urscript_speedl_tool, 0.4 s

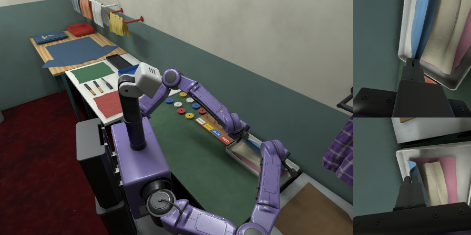R 442 794 639, 50 78 37, -63 62 -46, 3. L 320 795 806, 50 78 37, -63 62 -46, 2. Base. Camera 887, -2 63 78, 100 3 0

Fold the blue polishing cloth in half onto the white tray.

speedl(in_tool([0.000, 0.083, 0.015, 0.20, 0.00, -0.01]), a=5) # right
rq_move(242) # right
speedl(in_tool([0.001, 0.082, 0.015, 0.19, 0.00, 0.00]), a=5) # left
rq_move(249) # left
set_base([0.000, 0.000, 0.000])
